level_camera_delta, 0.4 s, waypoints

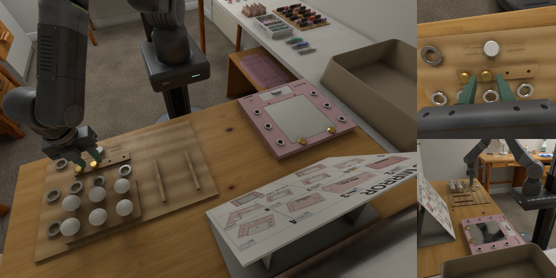R -369 504 294, 0 100 0, 94 0 35, 36. Base. Camera 553, -2 81 59, 100 3 0

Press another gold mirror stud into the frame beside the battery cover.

R500517501500500500500 B500500500
